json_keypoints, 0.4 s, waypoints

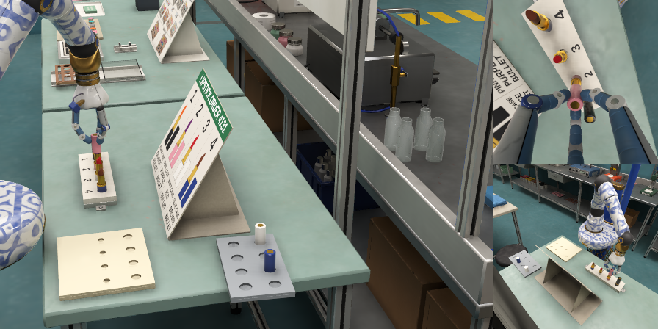R 362 356 114, 4 -3 -100, -54 84 -4, 17, tips 0 -17 146, 14 9 147, -14 8 146. Base. Camera 324 -1473 883, 21 88 -43, 97 -23 0
{"arm": {"points": [357.9, 359.3, 233.7, 372.3, 340.5, 114.6, 352.1, 371.9, 113.0], "thumb": [0.0, -17.3, 145.8], "index": [13.9, 8.6, 146.6], "middle": [-14.3, 8.0, 146.3]}, "base": [0.0, 0.0, 0.000]}

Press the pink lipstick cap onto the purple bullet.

{"arm": {"points": [358.1, 358.7, 230.8, 368.6, 346.1, 111.4, 356.3, 365.2, 110.4], "thumb": [0.0, -0.9, 137.7], "index": [-7.1, -4.7, 133.0], "middle": [8.4, -2.5, 132.4]}}
